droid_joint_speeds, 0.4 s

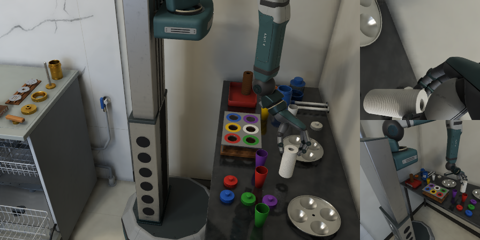R joints 37 69 110 -47 -47, 468 -329 995, -1 -54 -84, 100 -3 0, 37, tips 15 20 124, 21 72 125, 4 72 125. Torso joints 964. Camera 242 -1271 1766, -13 80 -58, 99 16 0

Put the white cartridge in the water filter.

[-0.18, -0.56, 0.46, 0.10, -0.01, 0.77, 0.000, 0.000, 0.000, 0.000, 0.000, 0.000, 0.000, 0.000, 0.000, 0.000]
